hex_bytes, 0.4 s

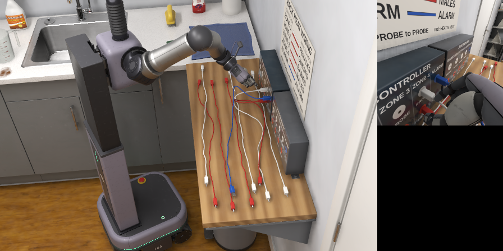R 216 1199 1556, 67 73 17, 25 0 -97, 12, tips 11 22 104, 12 57 106, 6 36 58, -9 34 54. Base. Camera 1328, -4 68 73, 100 5 0

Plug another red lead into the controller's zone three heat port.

6EA5EE7FFB408184AFDAC80C8078078037F37FF8017FE812800800800800800800
